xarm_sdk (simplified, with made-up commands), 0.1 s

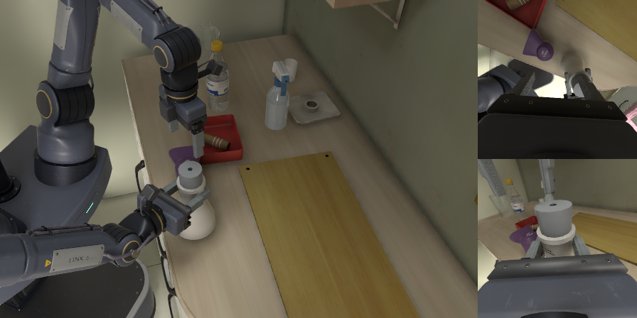R 461 100 120, 25 95 -17, 97 -25 0, 53. L 419 154 206, 1 0 -100, 85 -52 1, 90. Base. Camera 801 -516 918, -25 66 -71, 93 37 2
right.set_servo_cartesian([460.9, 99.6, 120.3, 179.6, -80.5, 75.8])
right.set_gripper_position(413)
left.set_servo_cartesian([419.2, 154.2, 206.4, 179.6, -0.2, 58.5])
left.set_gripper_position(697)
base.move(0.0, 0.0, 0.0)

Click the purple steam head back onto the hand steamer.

right.set_servo_cartesian([460.6, 100.2, 120.5, 180.7, -80.5, 74.7])
right.set_gripper_position(338)
left.set_servo_cartesian([405.9, 175.8, 185.2, 179.6, -0.1, 79.2])
base.move(0.0, 0.1, 0.0)
